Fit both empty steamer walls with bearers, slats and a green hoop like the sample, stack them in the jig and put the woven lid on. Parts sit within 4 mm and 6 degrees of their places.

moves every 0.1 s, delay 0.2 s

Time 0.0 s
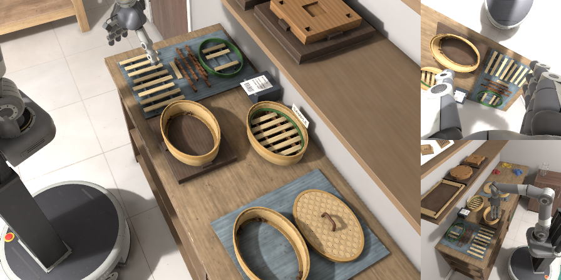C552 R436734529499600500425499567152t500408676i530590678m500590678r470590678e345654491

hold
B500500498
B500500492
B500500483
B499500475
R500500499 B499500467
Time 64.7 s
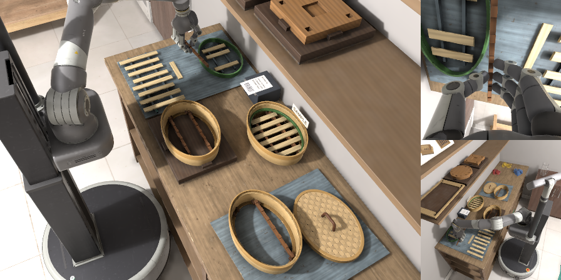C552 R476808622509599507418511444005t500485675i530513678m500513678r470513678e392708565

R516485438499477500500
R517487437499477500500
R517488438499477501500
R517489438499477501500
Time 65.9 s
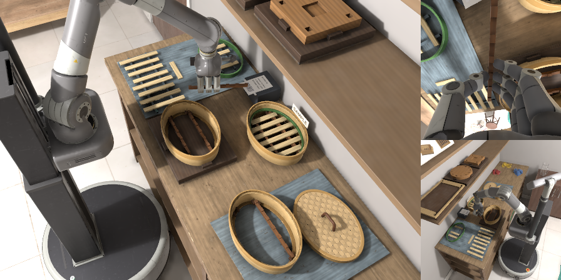C552 R498792540499599512509512401005t500485675i530513678m500513678r470513678e417669522

R517496437500477500500
R518497437499477500500
R517498437499477500500
R517498437500476500500
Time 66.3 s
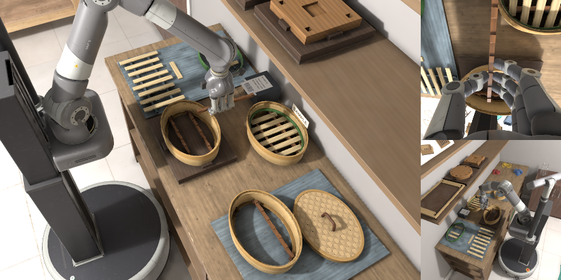C552 R506790512495599511543512411006t500484675i530513678m500513678r470513677e426668510

R517498437500477500500
R517499437499477500500
R517500438499476500500
R517501437500477500500
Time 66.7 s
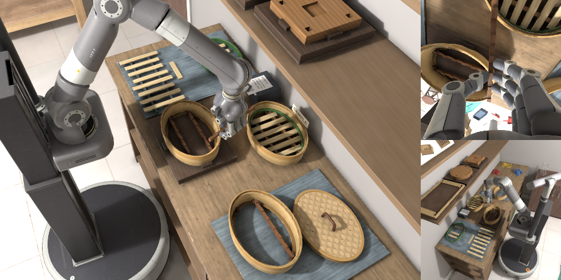C552 R514789484492599508572512432006t500484675i530513678m500513678r470513677e437670499

R517502437500477500500
R517503437499477500500
R517503438499477500500
R517504438500477500500
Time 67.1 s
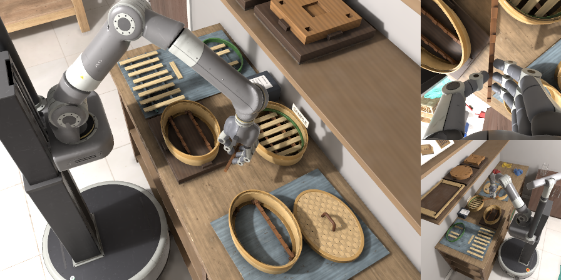C552 R522789457489599505592512462006t500484675i530513678m500513678r470513677e448676487

R517506437500476500500e521523467
R517507438500476499500e520525467
R517509439500477499500
R516512439499478499500
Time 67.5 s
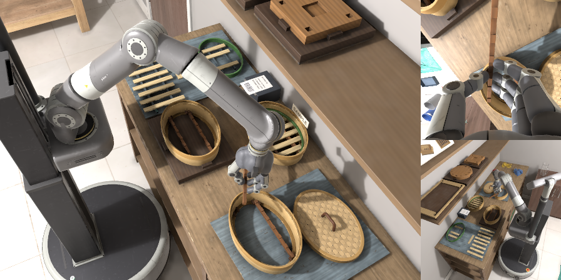C552 R529791429487599501599513497006t500484675i530513678m500513678r470513677e458685472

R515516441499478499500
R514519450499481499500
R511522460499485499500
R507521476499490499500r500496499
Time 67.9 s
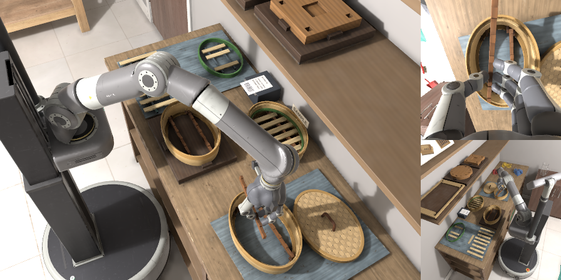C552 R537796402488599496594513531006t500484675i530513678m500513678r470513677e465699456

R504517489
R502509497500499499500
R501503500
hold
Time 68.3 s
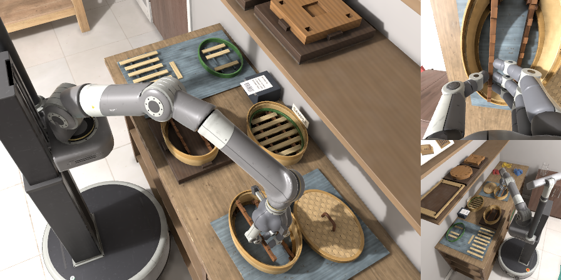C552 R540805390489599494588513545006t500484675i530513678m500513678r470513677e469710446

hold
hold
hold
hold
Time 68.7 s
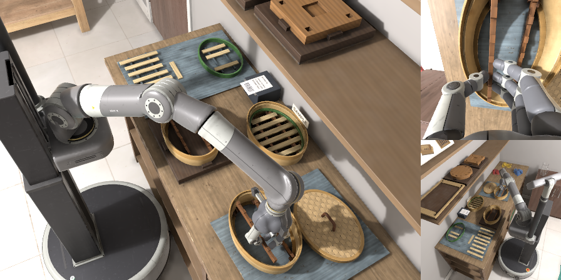C552 R540806389489599495588512545006t500484675i530513678m500513678r470513678e469710446

R500500501500499500500
hold
hold
hold
R499511499500500501500
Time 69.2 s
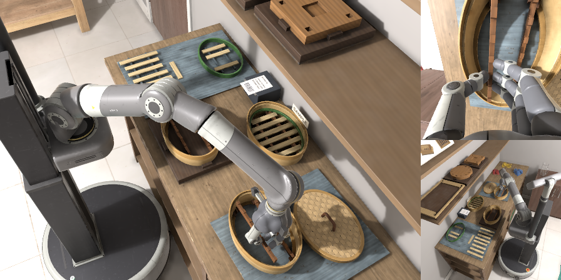C552 R540806390490599494588512546006t500484675i530513678m500513678r470513678e469710446

R497522498501500501500
R497525498502500501500
R498520498
R499513499
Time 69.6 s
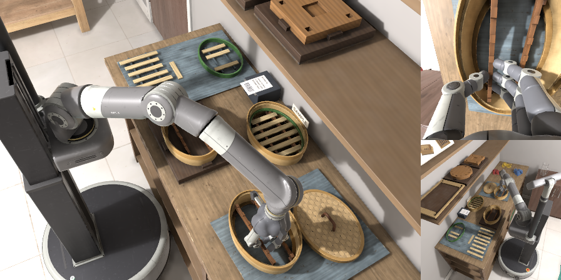C552 R540812389488599496588512546006t500484675i530513678m500513678r470513678e469713445

R500506500
R501502501
R502501502
R501502501
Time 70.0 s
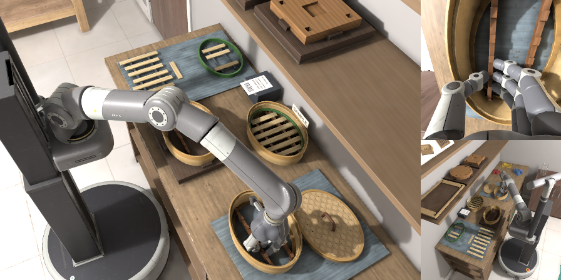C552 R539817389488599496588512546006t500484675i530513678m500513678r470513678e470716444

R500503500
R499505500
R499505500
hold
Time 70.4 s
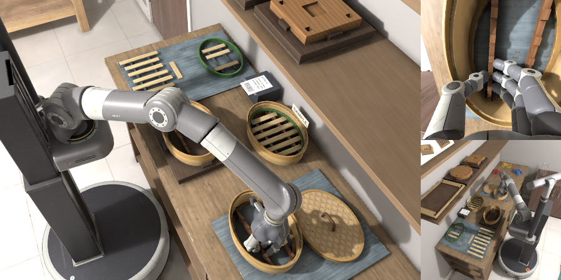C552 R540819389488599496588512546006t500484676i530513678m500513678r470513677e471717444

hold
hold
R500500500
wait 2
Rt500504498i500498499m500497499r500498499
Rt500501500i500499500m500499500r500499500
Rt500498500i500502500m500502500r500502500
Rt500497500i500503500m500503500r500503500
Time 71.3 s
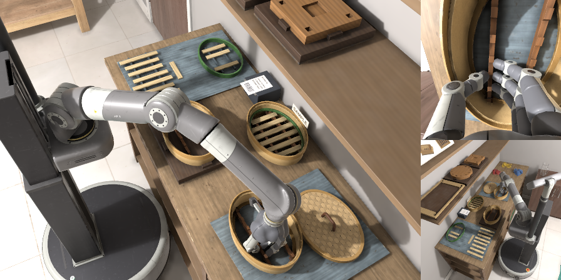C552 R539820389488599496588512546006t500484676i530513678m500513678r470513678e471717444

Rt500497500i500504500m500504500r500504500
hold
hold
Ri500501500m500501500
